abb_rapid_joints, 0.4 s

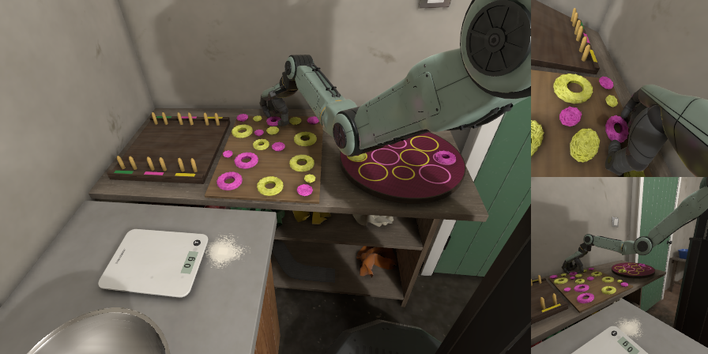R joints 57 40 59 11 -63 -18, 525 -599 14, 0 0 -100, 75 -66 0, 33, tips 21 20 133, 21 92 135, 8 52 90, -14 48 80. Torso joints 663. Base. Camera 251 389 642, 24 -72 -66, -97 -25 -8
MoveAbsJ [57.5,39.5,59.2,10.8,-63.1,-18.1], vmax, fine, tool0;
g_MoveTo 33.2;
Set_thumb [20.9,20.1,133.3];
Set_index [21.0,92.4,135.2];
Set_middle [7.9,52.4,89.5];
Set_ring [-13.5,48.1,79.8];
Set_torso [663.2];
Set_base [0.0,0.0,0.0];

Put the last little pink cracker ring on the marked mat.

MoveAbsJ [57.5,39.6,59.1,10.8,-63.1,-18.1], vmax, fine, tool0;
g_MoveTo 21.6;
Set_thumb [22.0,28.0,129.2];
Set_index [22.2,84.6,131.0];
Set_middle [7.9,52.3,89.2];
Set_ring [-13.5,48.1,79.9];
